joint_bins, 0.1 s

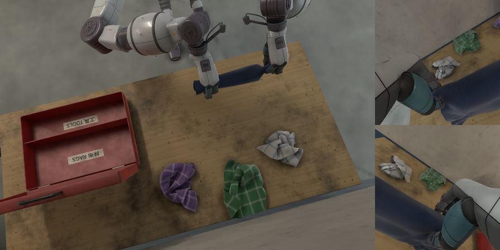R joints 118 34 -61 99 53 -96 56, 843 -101 1011, 0 0 -100, 100 -5 0, 37, tips 20 23 153, 30 81 155, 6 81 155. L joints 109 33 -47 99 47 -102 46, 850 147 1025, 1 0 -100, -100 -4 -1, 0, tips 23 -45 154, 31 -65 155, 8 -63 155. Torso joints 286. Base. Camera 1279 -284 2020, -29 5 -96, 30 95 -4

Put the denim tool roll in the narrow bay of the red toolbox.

128 128 128 128 128 128 128 48 128 128 128 128 128 128 128 128 128 128 128 128 128 128 128 128 0 128 128 128 128 128 128 128 128 128 128 128 127 128
